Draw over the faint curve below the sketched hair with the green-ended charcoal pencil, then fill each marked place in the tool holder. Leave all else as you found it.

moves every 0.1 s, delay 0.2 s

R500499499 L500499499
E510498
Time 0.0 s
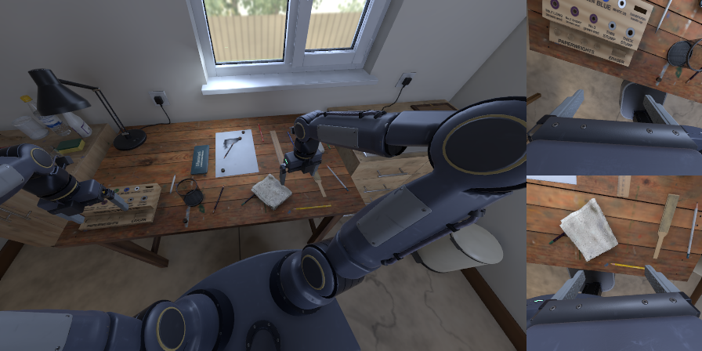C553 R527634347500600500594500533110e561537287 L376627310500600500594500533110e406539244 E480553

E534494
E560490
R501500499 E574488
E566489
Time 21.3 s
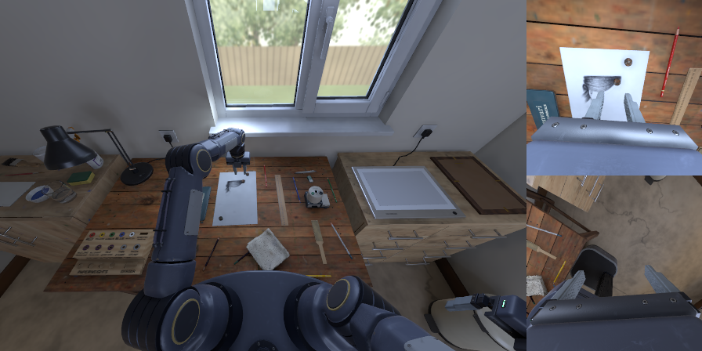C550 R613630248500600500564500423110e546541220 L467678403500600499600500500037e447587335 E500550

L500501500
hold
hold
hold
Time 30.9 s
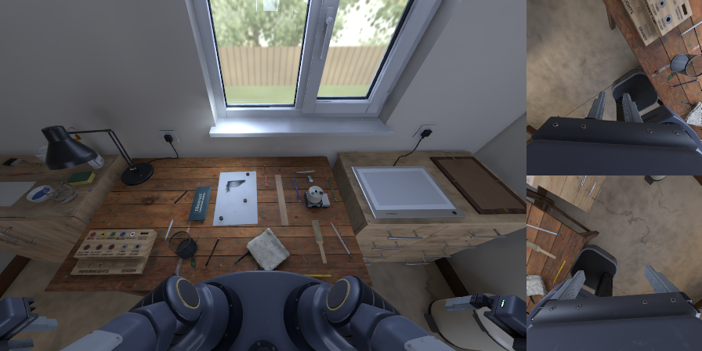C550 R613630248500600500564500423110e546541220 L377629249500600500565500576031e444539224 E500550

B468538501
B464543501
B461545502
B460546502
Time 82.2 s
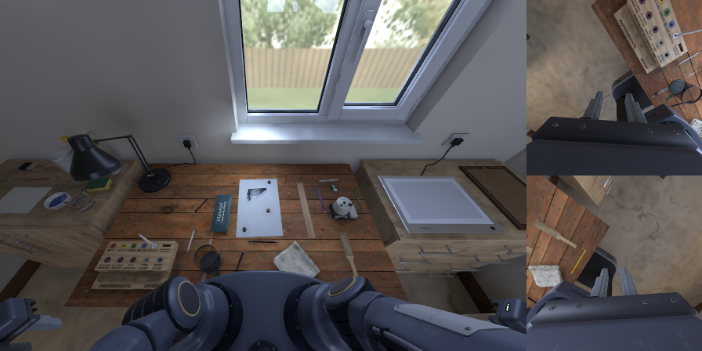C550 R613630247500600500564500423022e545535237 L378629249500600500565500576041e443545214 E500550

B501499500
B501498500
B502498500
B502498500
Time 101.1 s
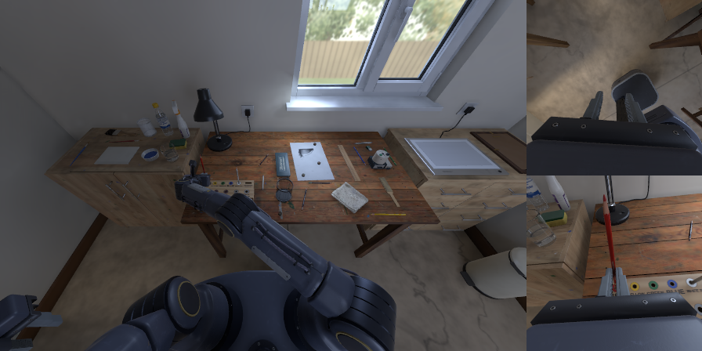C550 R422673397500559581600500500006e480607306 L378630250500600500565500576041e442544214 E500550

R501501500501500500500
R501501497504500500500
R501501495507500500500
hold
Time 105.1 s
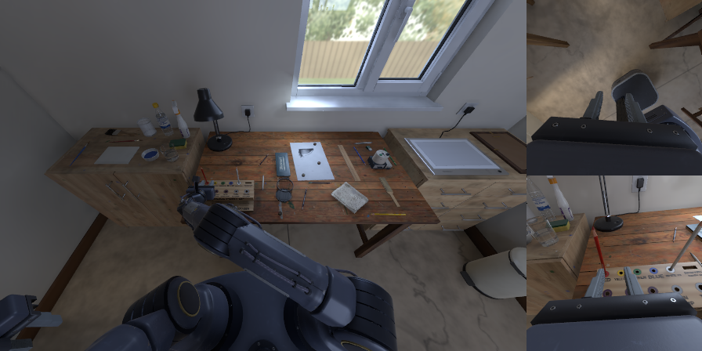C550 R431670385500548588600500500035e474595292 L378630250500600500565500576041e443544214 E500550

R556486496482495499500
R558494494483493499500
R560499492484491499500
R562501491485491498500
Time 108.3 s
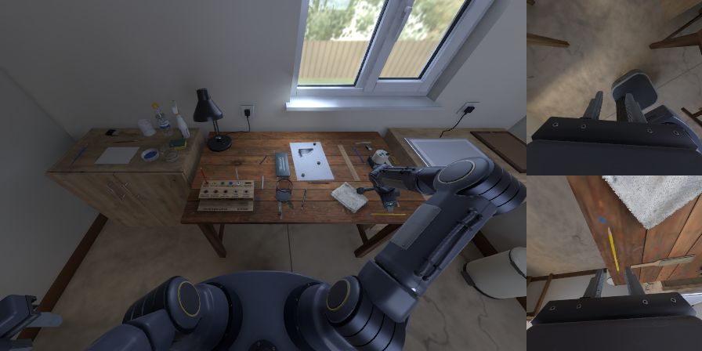C550 R640678354554584496507501600038e599572303 L377630250500600500565500576041e441544214 E500550

R509506499501498499500
R504503499
R501500500500500499500
hold
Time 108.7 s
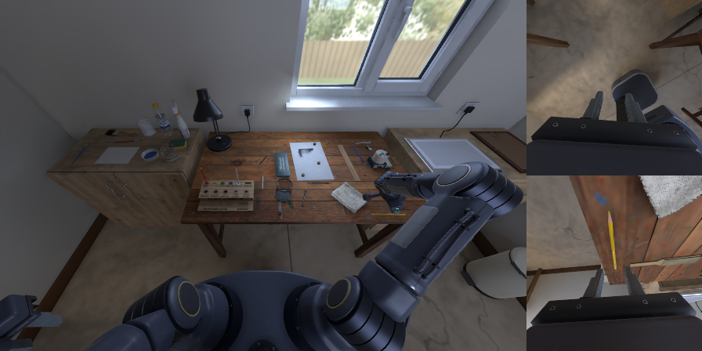C550 R647682353557582499502500600038e601575303 L377630250500600500565500576041e441544214 E500550

R499499500
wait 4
R499499500
R498499500
hold
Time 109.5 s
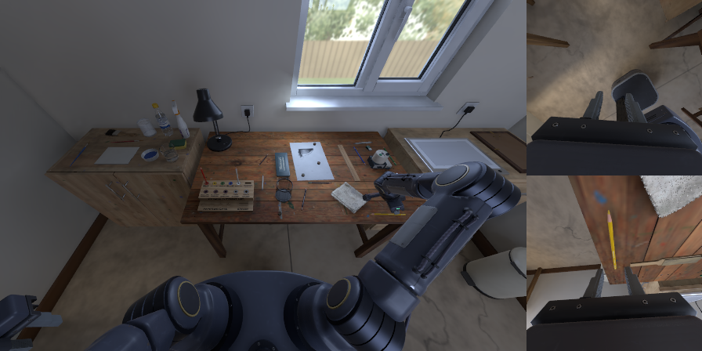C550 R647683353557582499502500600038e601576304 L377630250500600500565500576041e441544214 E500550

hold
hold
R509513499500500500491
R517525499500500500484
R519528499
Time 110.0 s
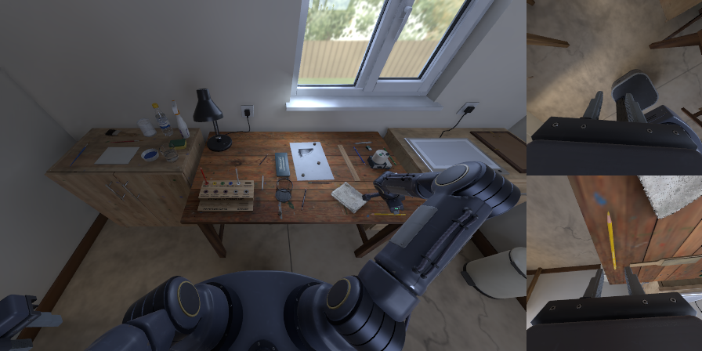C550 R647682353557582499502500600038e601575304 L377630250500600500565500576041e441544214 E500550

R516523499501500500482
R510515499
R505509499500500500500
R502504499
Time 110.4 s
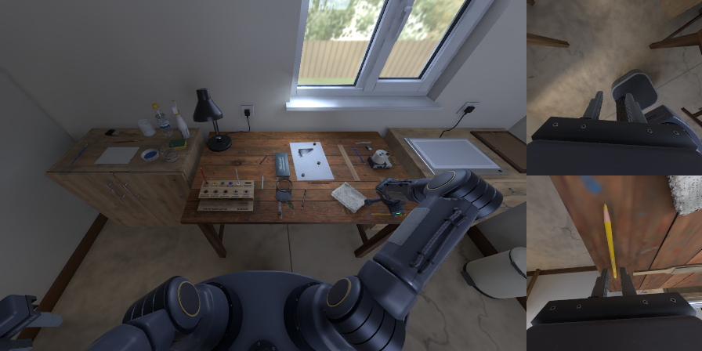C550 R654693353557582499502500600020e604585307 L377630250500600500565500576041e441544214 E500550

hold
hold
R500499500500500500480
hold
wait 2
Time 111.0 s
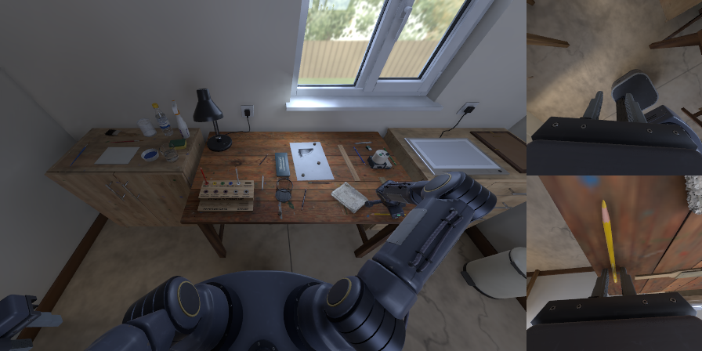C550 R656696353557582499502500600020e605587307 L377630250500600500565500576041e441544214 E500550

hold
hold
hold
hold
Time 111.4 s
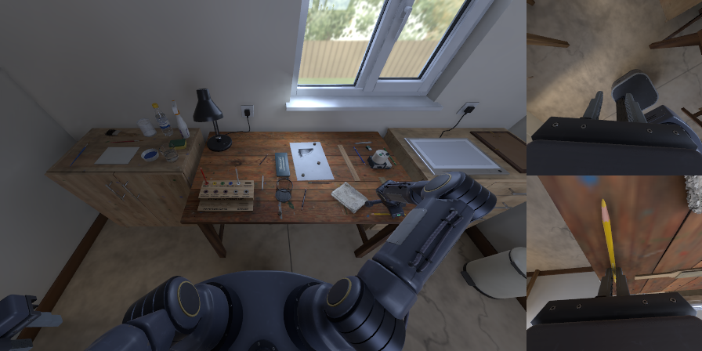C550 R656696353557582499502500600006e605587307 L377630250500600500565500576041e441544214 E500550

R497488499500501500500
R492476498500502501500
R479471496501506504500
R465474492501510507500e494476489
R452477489501514509500e493476489
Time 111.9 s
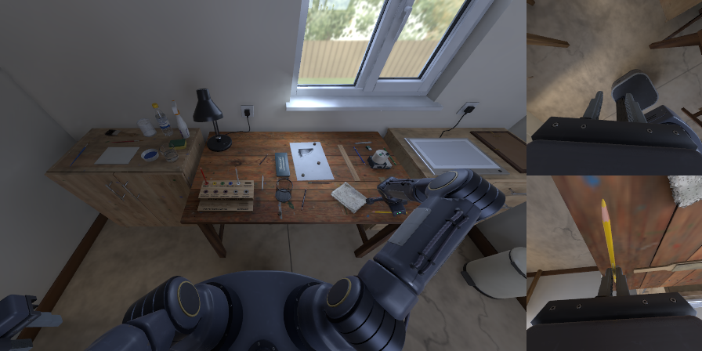C550 R653690353556583498505500600006e604583306 L377630250500600500565500576041e441544214 E500550

R442479487501518511500
R438481487502519512500
R438483488503518512500
R438483488504519511500
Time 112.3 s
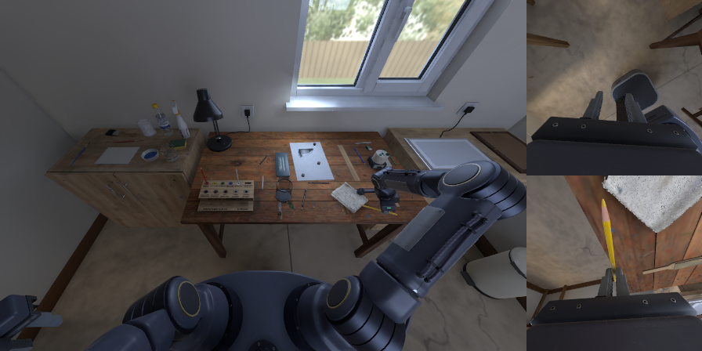C550 R635681349545589490523499597006e601572302 L377630250500600500565500576041e441544214 E500550

R437481488505519511500
R436481489506519511500
R437481489506519511500e491481483
R437481490507519510500
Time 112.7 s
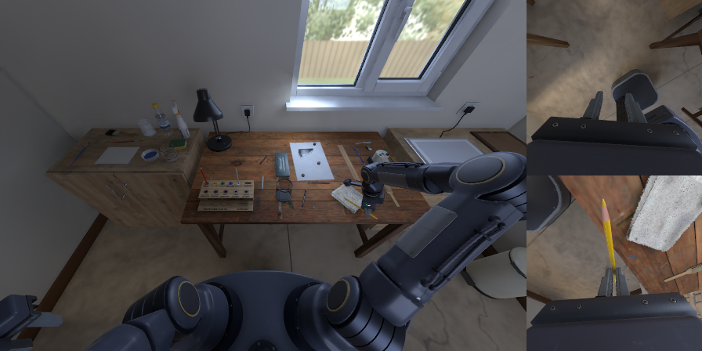C550 R605673344524596487552499586006e595563297 L377630250500600500565500576041e441544214 E500550

R437481490508519510500
R438482491508519509500
R439483493509519508500
R439486499509516507500
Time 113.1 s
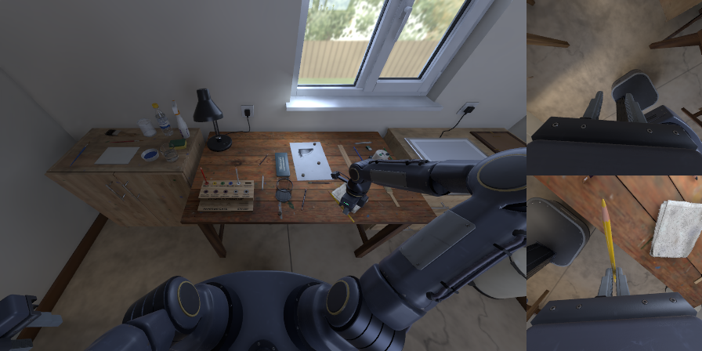C550 R578664340507600493573499568006e590554289 L377630250500600500565500576041e442544214 E500550

R438490505508514507500
R440496513507511506500
R441501519507508505500
R440503523507507504500e480507531
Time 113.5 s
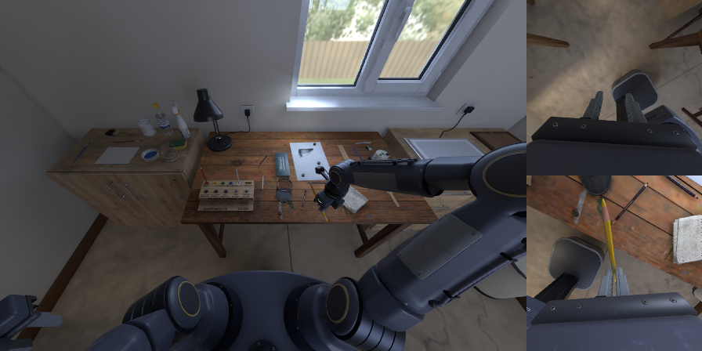C550 R552659340498600505587500549006e583548287 L378630250500600500565500576041e442544214 E500550

R441503524507507503500e475508532
R440504523508507503500
R442503522508507503500
R442502523507508503500
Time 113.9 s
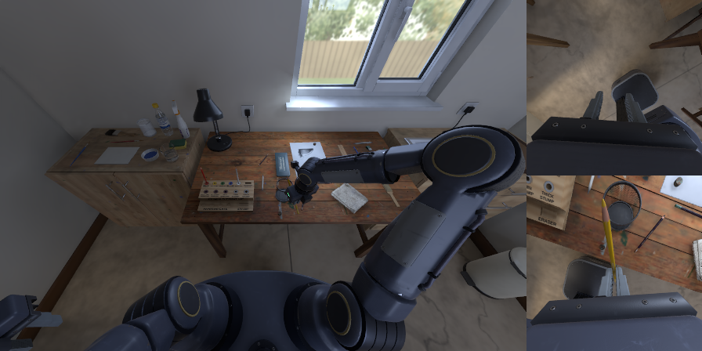C550 R526661350494599516592500539006e574550299 L378630250500600500565500576041e442544214 E500550

R442502523507508503500
R443503522508507503500
R443503522508507503500
R442502523508507502500e451514513
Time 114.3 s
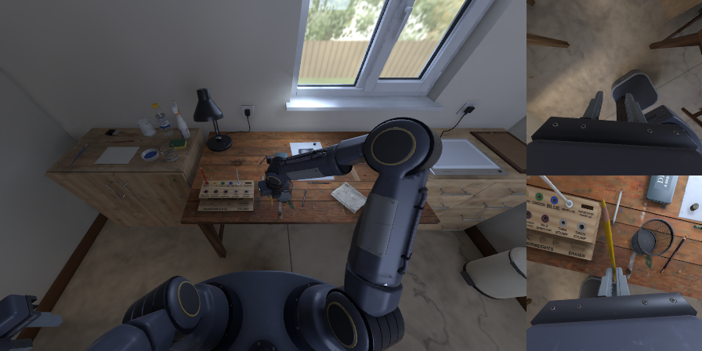C550 R501662360492596527596500529006e556553310 L378630250500600500565500576041e442544214 E500550

R443502523508507502500
R444502523508507502500
R442502523508507502500
R445502522508507501500
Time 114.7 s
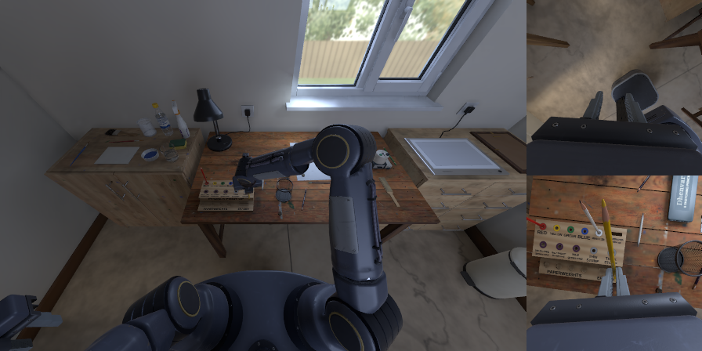C550 R475664371493592538598500518006e534559316 L378630250500600500565500576041e442544214 E500550

R444502523508507501500
R444501523508507501500
R448502523508507501500
R457505524508506501500
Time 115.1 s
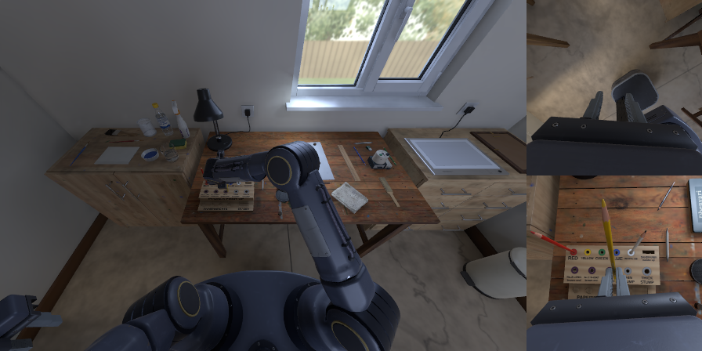C550 R453665379496588548600499509006e512571317 L378630250500600500565500576041e442544214 E500550

R468507524509504501500
R484508523509502501500
R496509520507500500500
R502507515505500500500
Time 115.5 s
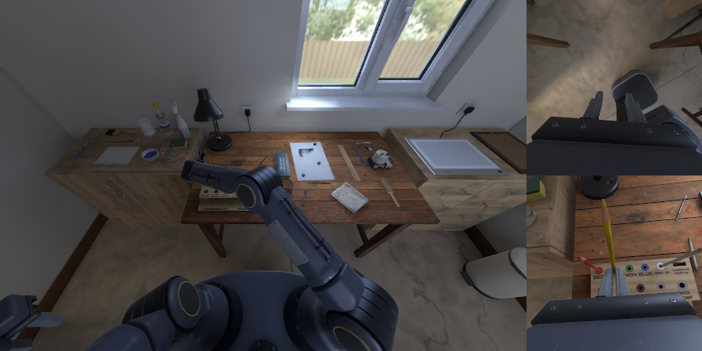C550 R434667390500582558600500500006e494589315 L378630250500600500565500576041e442544214 E500550

R503503509503500500500
R501501504
R501501501501500500500
hold
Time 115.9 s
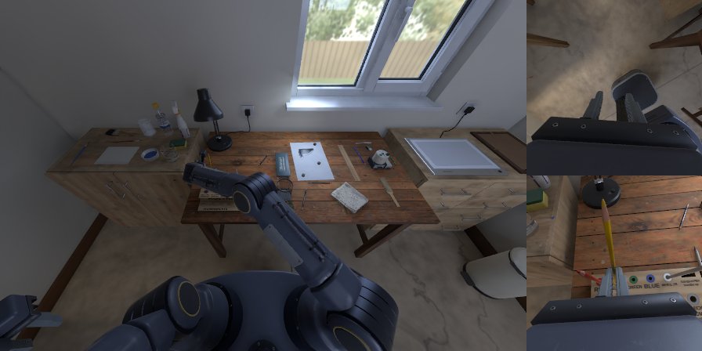C550 R432670396500577564600500500006e491596315 L378630250500600500565500576041e442544214 E500550

hold
hold
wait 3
R503499499
hold
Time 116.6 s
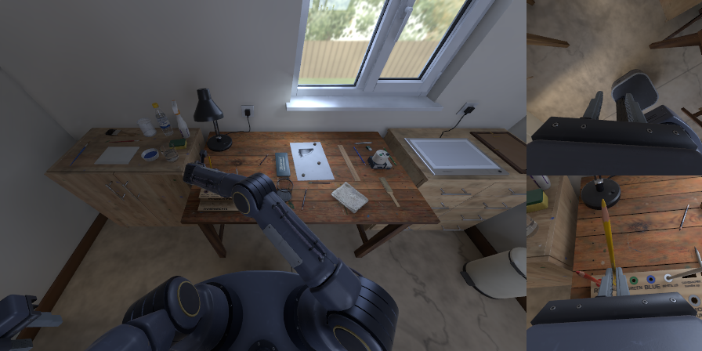C550 R432671397500576565600500500006e491596315 L378630250500600500565500576041e442544214 E500550

hold
hold
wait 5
R501502499
R501505498
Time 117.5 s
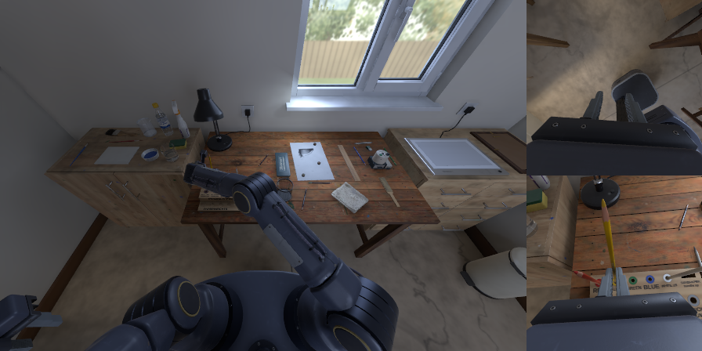C550 R433671397500576565600500500006e491596316 L378630250500600500565500576041e442544214 E500550

R501505498
R500503499
R501502500
R501501501
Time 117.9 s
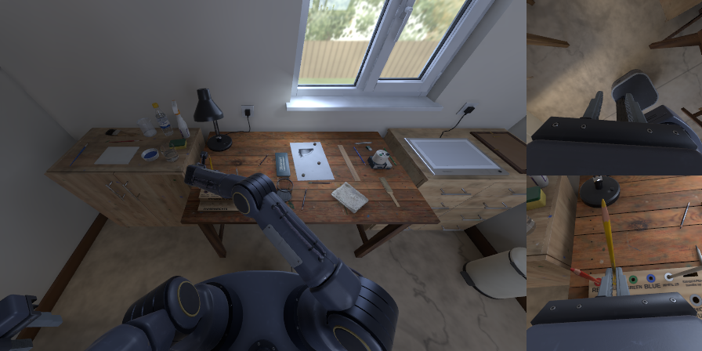C550 R433673396500576565600500500006e491596316 L378630250500600500565500576041e442544214 E500550

hold
R501500499
R501501497504500500500e499498498
R501501496507500500500
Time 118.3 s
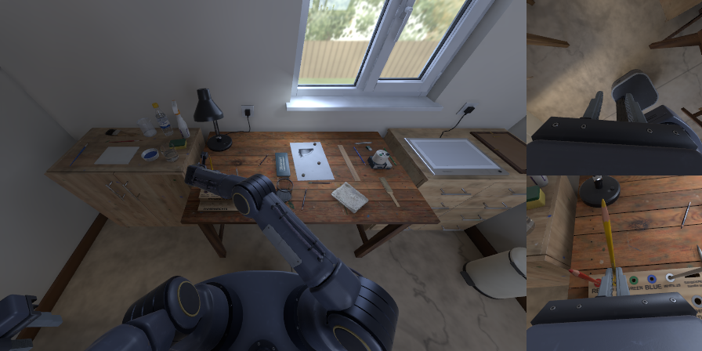C550 R433674397500576565600500500006e491598316 L378630250500600500565500576041e442544214 E500550

R500500496505500500500
R501499498
hold
hold
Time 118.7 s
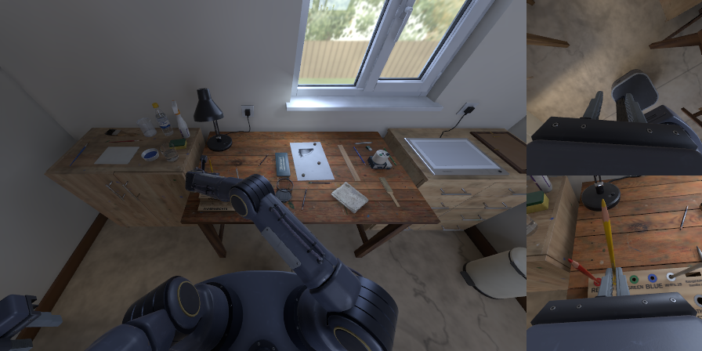C550 R433674396500572569600500500006e489596314 L378630250500600500565500576041e442544214 E500550

R501502496507500500500
R501505493513500500500
R500508493513500500500
R501509495509500501500
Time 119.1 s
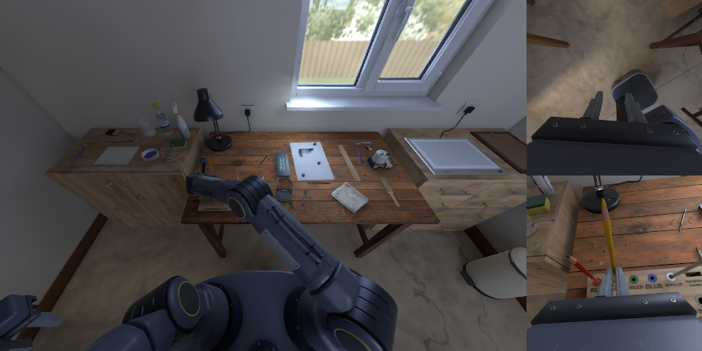C550 R433675395500567574600500500006e488596313 L378630250500600500565500576041e442544214 E500550

R501511497505500500500
R501510498503500500500
R501509499
R501506499501500500516
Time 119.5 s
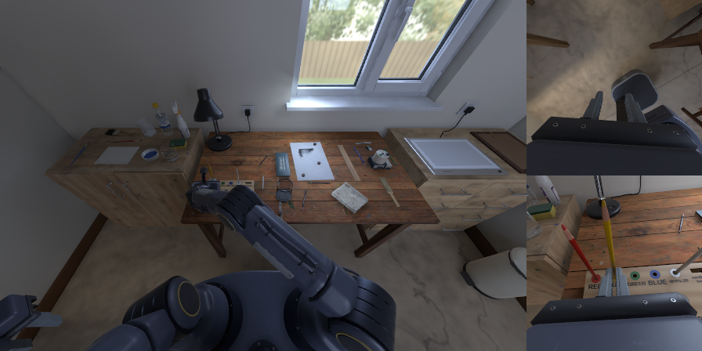C550 R433680393500558582600500500006e482598306 L378630250500600500565500576041e442544214 E500550

R501503500
hold
hold
hold
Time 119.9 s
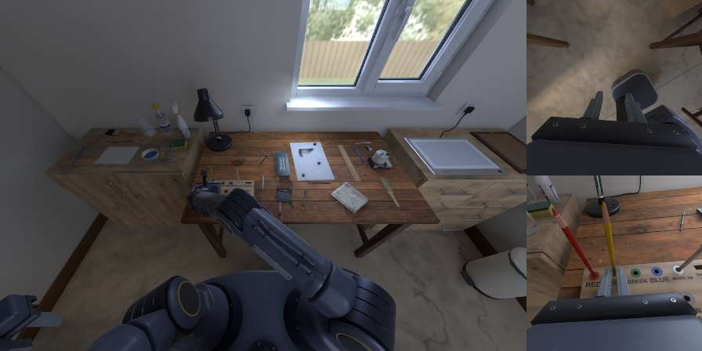C550 R433682393500557582600500500015e481600306 L378630250500600500565500576041e442544214 E500550

hold
hold
hold
hold
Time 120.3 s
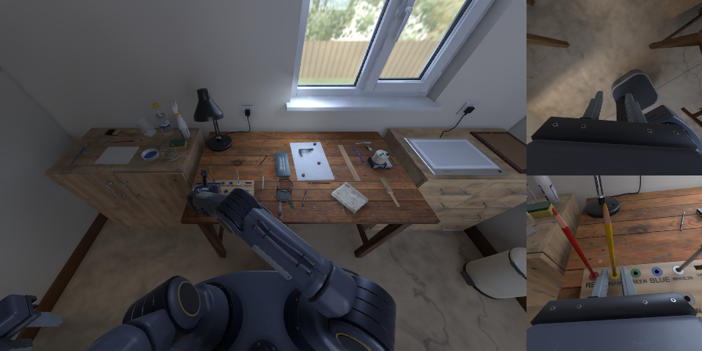C550 R433682393500557582600500500022e481601306 L378630250500600500565500576041e442544214 E500550

hold
hold
hold
hold
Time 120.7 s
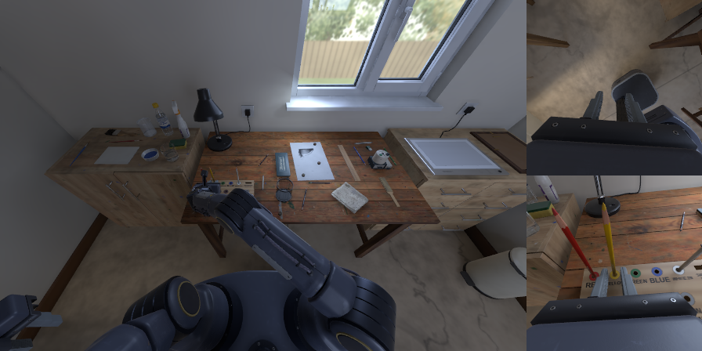C550 R433682393500557582600500500022e481601306 L378630250500600500565500576041e442544214 E500550

hold
R503491485
R508483473499500500500
R521481477497501500500
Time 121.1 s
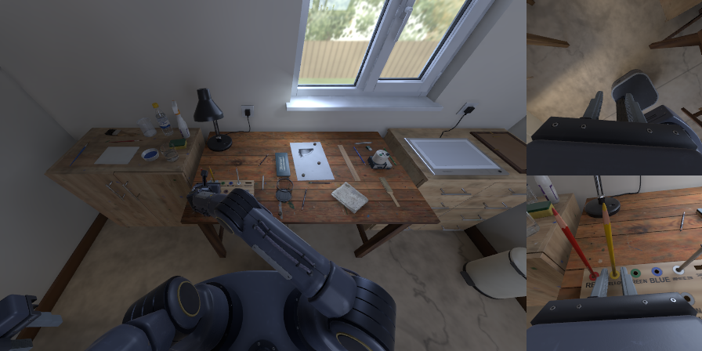C550 R433682393500557582600500500022e481601306 L378630250500600500565500576041e442544214 E500550

R537485490496503500500
R550488501494504500500
R557489507493504501500e529467513
R561490510493505501500
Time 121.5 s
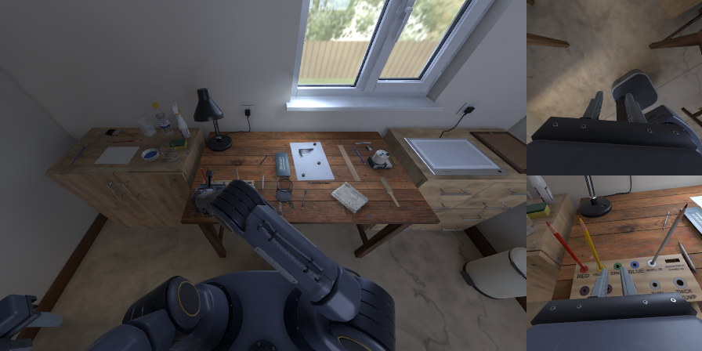C550 R444675385502561580600500498022e483586301 L378630250500600500565500576041e442544214 E500550

R562490510493505500500
R559490510493504500500
R561490510493505501500
R560491509493505501500
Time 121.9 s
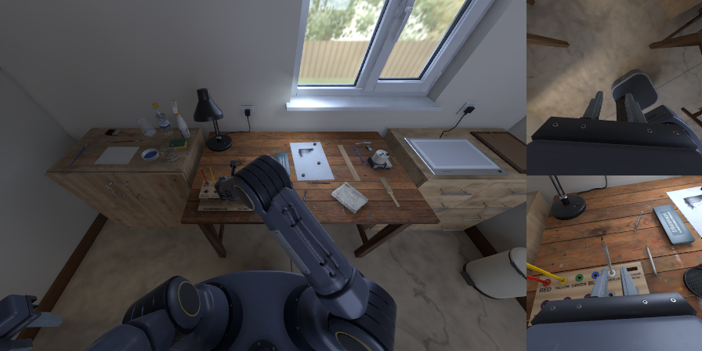C550 R470671389506569572600500491022e495572306 L378630250500600500565500576041e442544214 E500550

R560490509493504501500
R559490508493504501500
R560489506493505501500
R559489499493504501500
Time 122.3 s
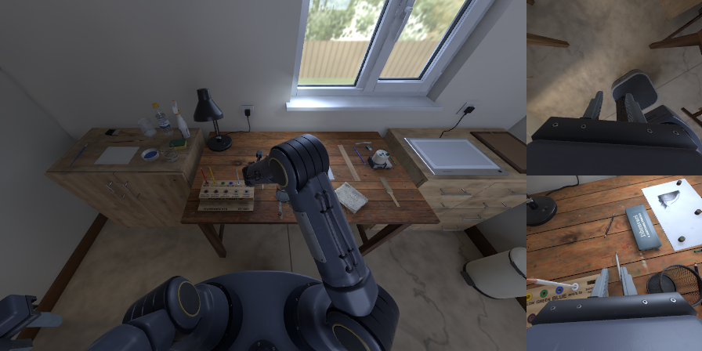C550 R495667393509576564599500485022e513563311 L378630250500600500565500576041e442544214 E500550

R558489492494504501500
R559489485495505501500
R558489481495505501500e544484488
R558489479495505501500e546485485
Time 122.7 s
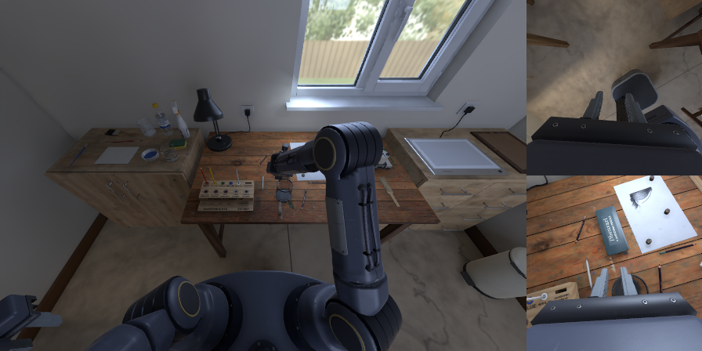C550 R520662392512582556598500478022e533556313 L378630250500600500565500576041e442544214 E500550

R558489479495505501500
R558489479495505501500
R556489480495504501500
R557489479495504501500
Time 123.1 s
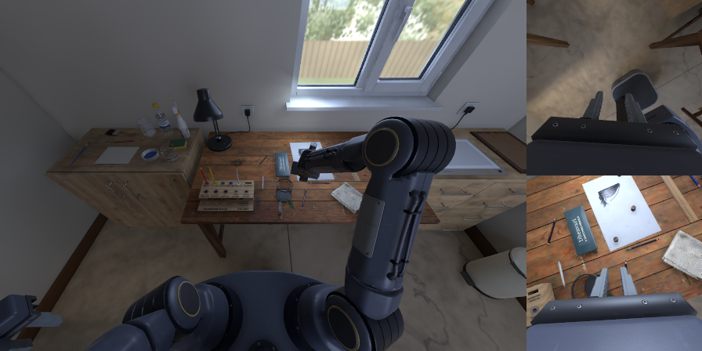C550 R545658383514586549596500471022e552550306 L378630250500600500565500576041e442544214 E500550

R555489477495505502500
R553489472495505502500
R549489466495505502500
R545489460494505502500
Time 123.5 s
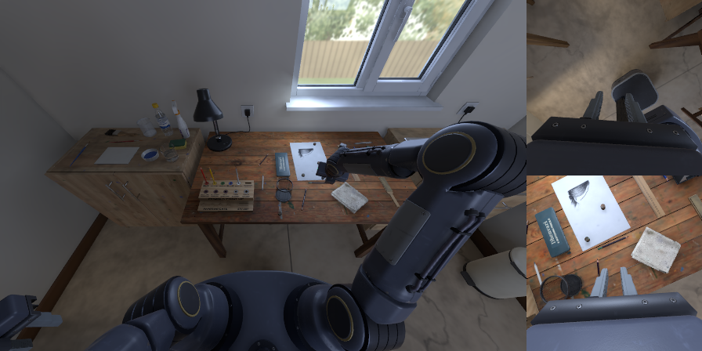C550 R569653374515590542594500465022e569546296 L378630250500600500565500576041e442544214 E500550

R542489456494505502500
R541490455494506502500
R541490455495506502500
R540490455495505503500
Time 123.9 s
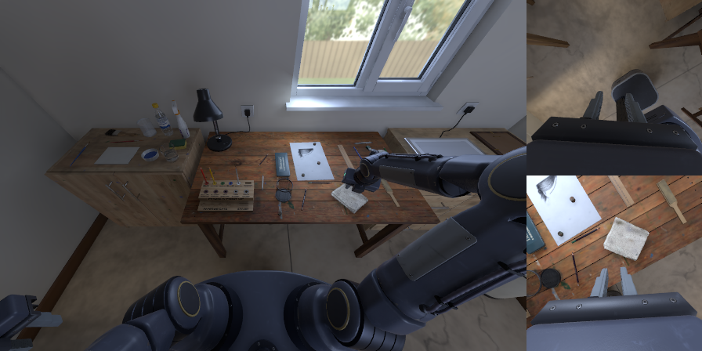C550 R589649356515593533591500458022e578543280 L377630250500600500565500576041e441544214 E500550

R540489454494505503500
R535490453494506503500
R530490450494506503500
R524490445494506503500
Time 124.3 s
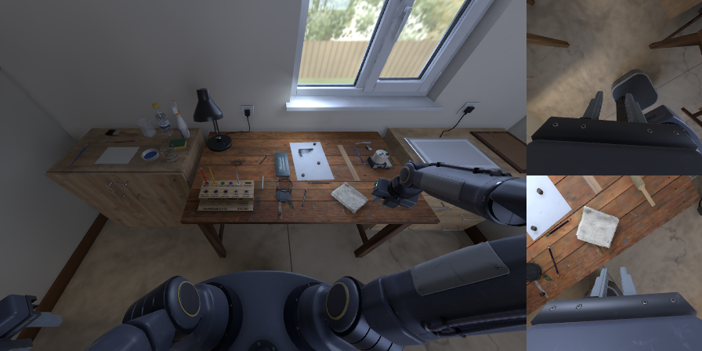C550 R606644336513596524587501450022e579540265 L377630250500600500565500576041e441544214 E500550

R519490442493506503500
R516490441493506504500
R516491441494507504500
R514491440494507504500
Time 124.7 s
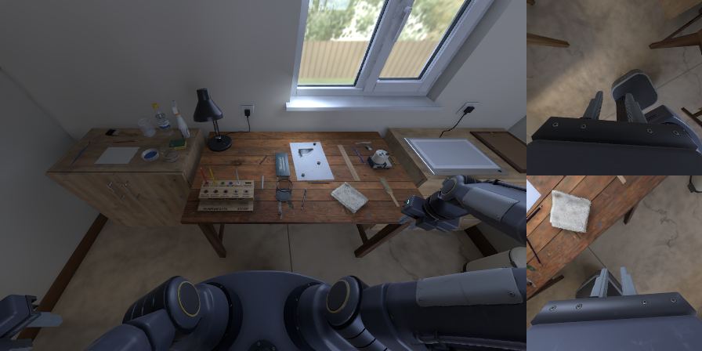C550 R616640313510598515582500443022e573537254 L377630250500600500565500576041e441544214 E500550

R510490440494507504500
R504490440495507504500
R496491441496507503500
R490491441497507502500
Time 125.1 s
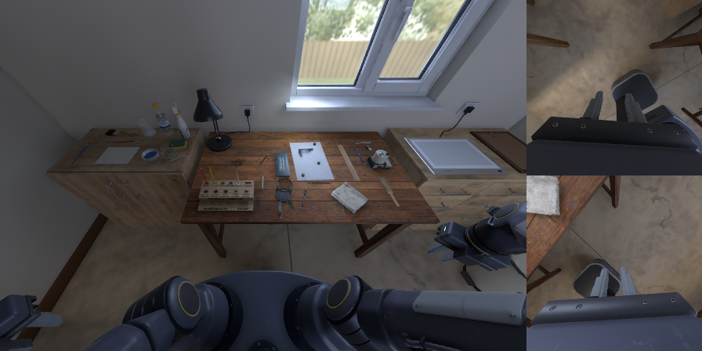C550 R620636290505600507576501435022e566536244 L377630250500600500565500576041e441544214 E500550

R488490441497507502500e468500482
R487490440497507502500
R487491445497507502500
R492495467
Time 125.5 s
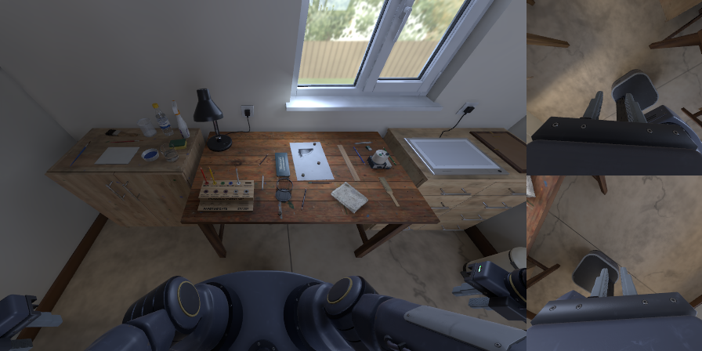C550 R616632261501600502568501427022e554536235 L377630250500600500565500576041e442544214 E500550

hold
R501500500
hold
hold
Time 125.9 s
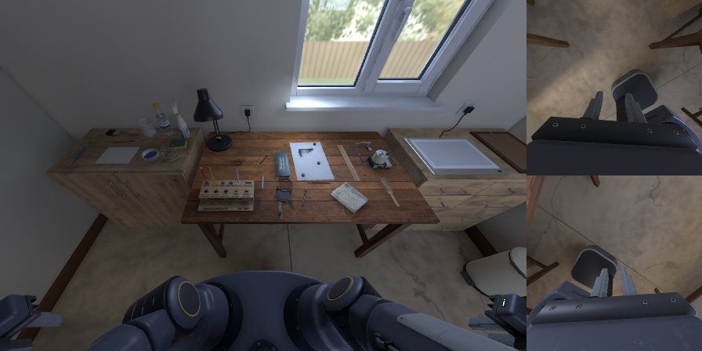C550 R613630249500600501564501423022e546536232 L378630250500600500565500576041e442544214 E500550

hold
R500500502
R500501502
hold
hold
